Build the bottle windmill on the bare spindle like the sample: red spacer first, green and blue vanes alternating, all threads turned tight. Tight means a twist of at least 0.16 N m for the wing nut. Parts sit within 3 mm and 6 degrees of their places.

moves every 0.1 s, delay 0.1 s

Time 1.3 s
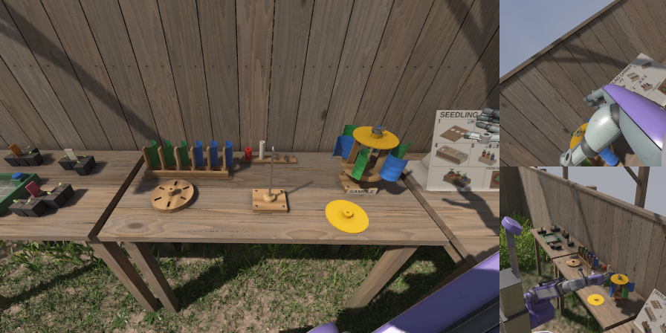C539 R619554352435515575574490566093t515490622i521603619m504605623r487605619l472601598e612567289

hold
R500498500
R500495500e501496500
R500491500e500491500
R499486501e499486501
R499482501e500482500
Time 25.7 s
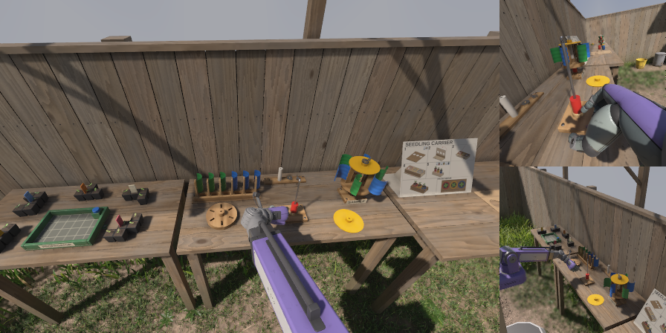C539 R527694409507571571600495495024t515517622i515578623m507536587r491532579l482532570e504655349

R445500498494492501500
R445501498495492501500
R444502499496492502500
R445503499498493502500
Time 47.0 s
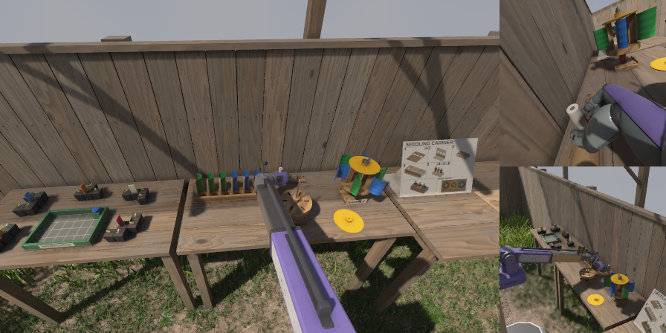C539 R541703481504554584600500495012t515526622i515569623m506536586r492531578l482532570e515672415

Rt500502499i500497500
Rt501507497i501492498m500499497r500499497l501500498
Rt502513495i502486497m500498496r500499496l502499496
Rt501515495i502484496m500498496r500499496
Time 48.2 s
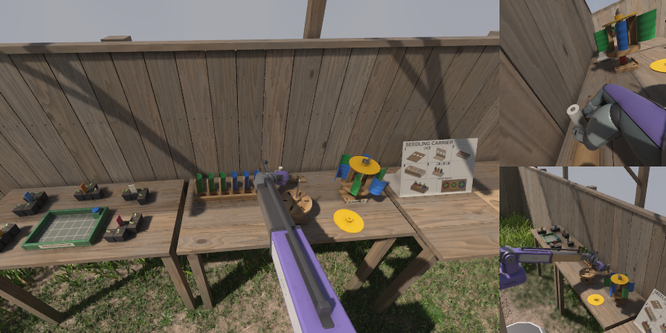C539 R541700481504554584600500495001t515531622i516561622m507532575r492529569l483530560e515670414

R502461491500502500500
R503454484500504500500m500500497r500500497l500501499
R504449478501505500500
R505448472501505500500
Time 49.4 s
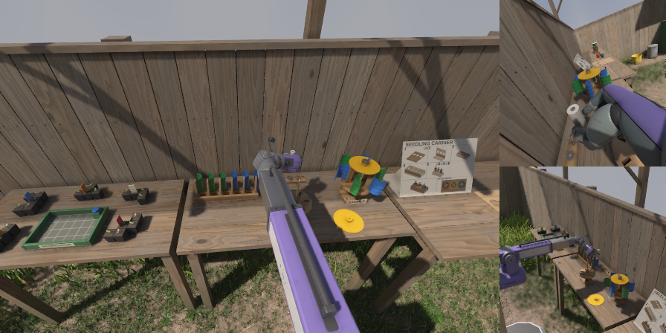C539 R547649446518554582598501478001t515531622i516561622m507532569r492529564l483531557e514626386

R509477448500505500500
R508483452500504500500
R507489459500504500500
R505496471500503500500
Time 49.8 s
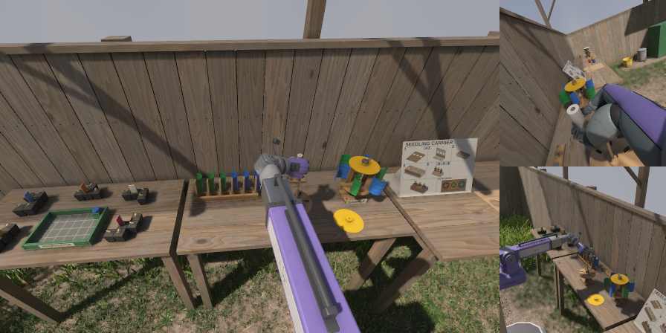C539 R550641426523554581596500472001t515531622i516561622m507532569r492529564l483531557e516618369

R504501482
R502505491500501500500
R501506496
hold
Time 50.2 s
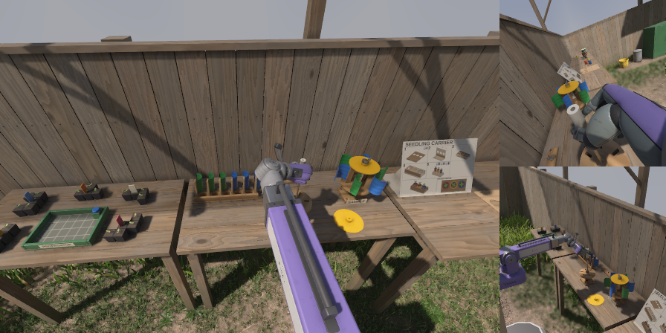C539 R551642420525554580595501470001t515531622i516561622m507532569r492529564l483531557e516618361

R501501500
hold
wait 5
R502501500499500501500
R503502500499500502500
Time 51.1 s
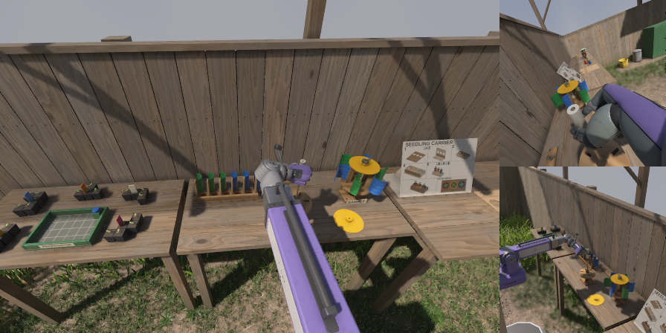C539 R551642420525554580595501470001t515531622i516561622m507532569r492529564l483531557e516619361

R502503500
R501504500
R501505499
R501505499
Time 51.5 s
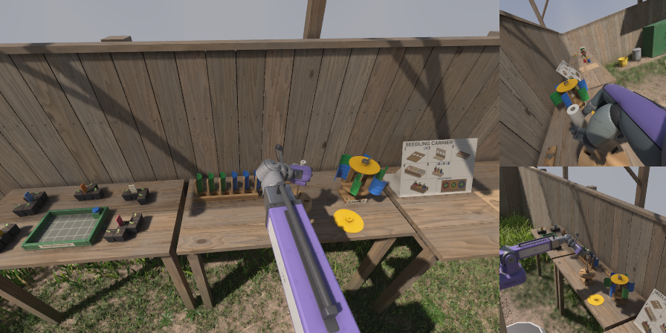C539 R552644420524555580595502470001t515531622i516561622m507532569r492529564l483531557e517619362

R501504499
R500504500
R500504499
R501503499
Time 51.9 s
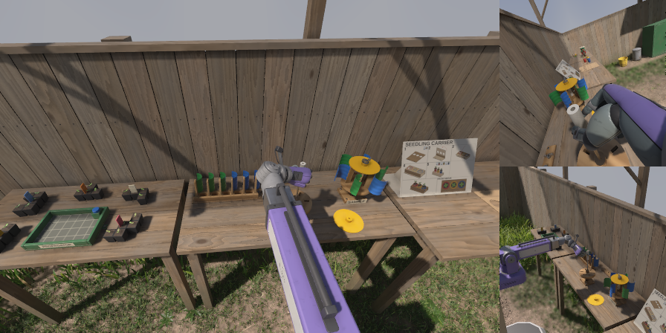C539 R552646420524555580595502470001t515531622i516561622m507532569r492529564l483531557e517622362

R501501499
hold
hold
R501513499
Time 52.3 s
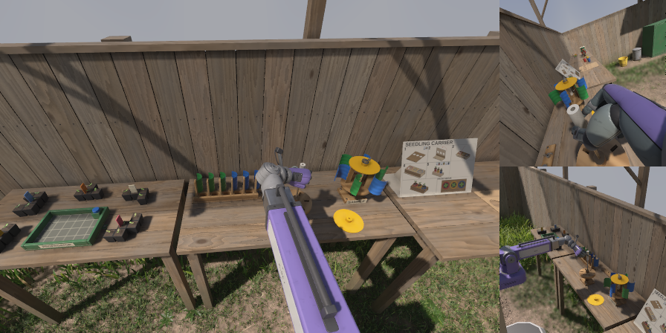C539 R552647420524555580595502470001t515531622i516561622m507532569r492529564l483531557e517622362

R501527500
R501539500
R501542499
R501540499t502519493i502487497
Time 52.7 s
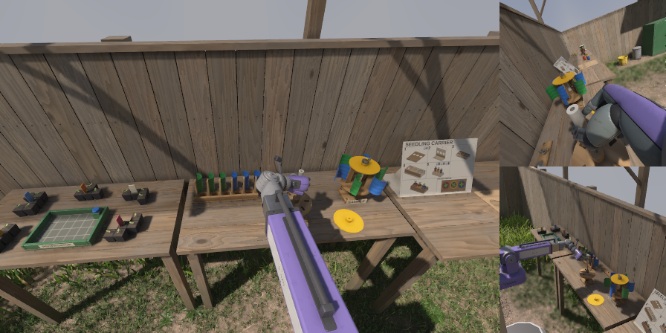C539 R552658420524555580595502470001t515531622i516561622m507532569r492529564l483531557e517630362

R500534499
R500525499
R501518499
R501512499
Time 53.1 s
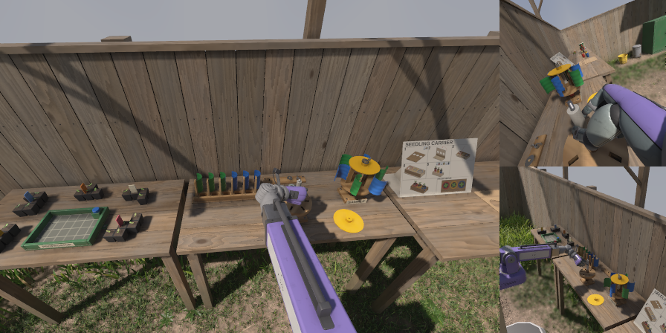C539 R552671420524555580595502470001t515531622i516561622m507532569r492529564l483531557e517641362

R501507500
hold
hold
R501500499
hold
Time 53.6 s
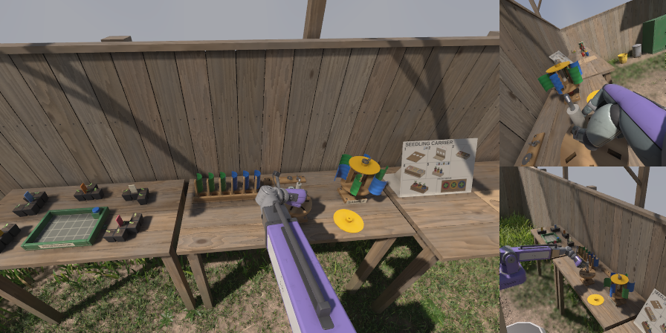C539 R552674420524555580595502470001t515531622i516561622m507532569r492529564l483531557e517644362

hold
Rt501509497i501494498
Rt499500500i499500500r500499500
Rt500499500i500501500r500500499
Rt500499500r500500499
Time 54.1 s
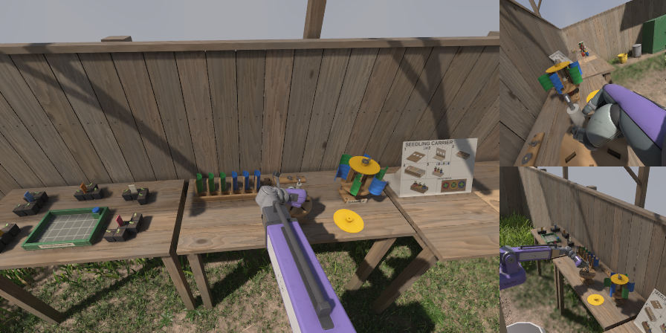C539 R552674420524555580595502470002t515531622i516562622m507532570r493529564l483531557e517644362

Rt500499500r500501500
Rt500499500i500501500
Rt500495500i499504501m500500501r500500501l500500501
Rt500492500i499510501m500500503r499500505l500500502
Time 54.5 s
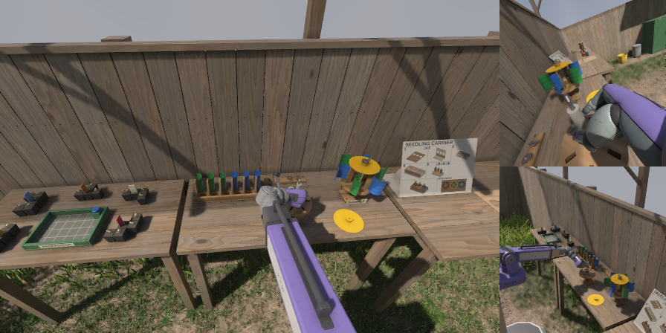C539 R552674420524555580595502470005t515528622i516563622m507532570r493529565l483531557e517644362

Rt500494500i499508501m500502511r499499506l500500508
Rt500498500i500505500m500501507r499501509l500501510
Ri500501500m499503511r500501504l500501509
Rm499502507r500501503l499501505
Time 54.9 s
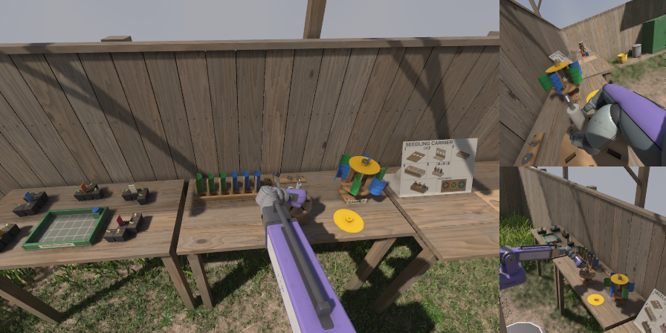C539 R552674420524555580595502470015t515522622i515572623m507534578r492529573l483531565e517644362

R499496495t500501500m499502507r500501503
R497491487m500501503l500501502
R495488482m500501503l500501502
R496488483r499501502l500500503
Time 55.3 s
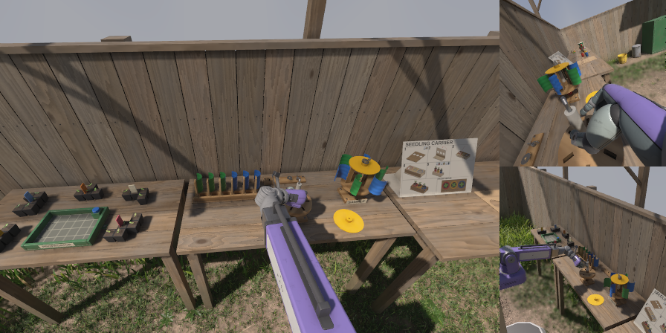C539 R550672416524555580595502470016t515523622i515572623m506536585r492530577l482532568e516642358

R497491488l500500502
hold
hold
R501499500
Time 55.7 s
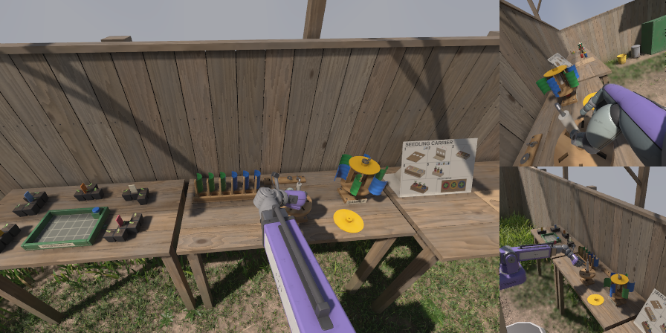C539 R549670413524555580595502470016t515523622i515572623m506536587r491531578l482532570e515640355

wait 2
Rt500497500i500505500m500502503
Rt500487502i501515500m499513520
Rt500476501i503523498m498532532
Rt500471500i506525497m498552532
